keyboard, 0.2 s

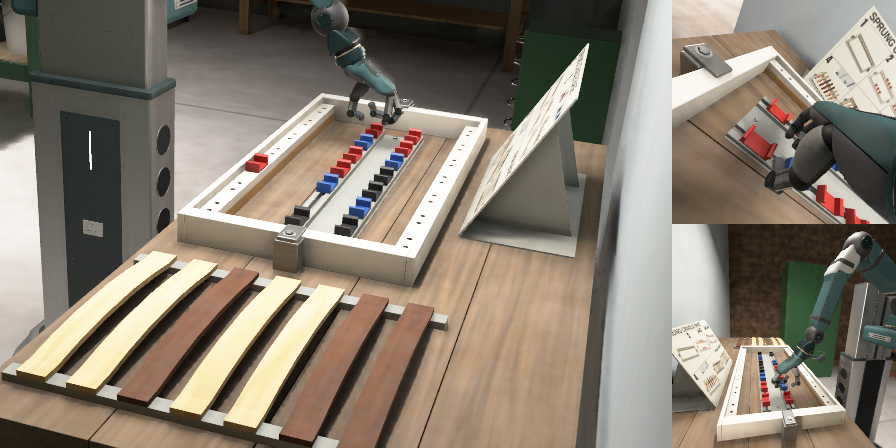R 119 604 1906, -5 100 2, 96 5 -28, 22, tips 16 21 106, 17 73 108, 6 44 75. Base. Camera 649, 3 40 92, 100 -7 0

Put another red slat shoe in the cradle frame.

> d1 f12 w2 B 0 0 0.1
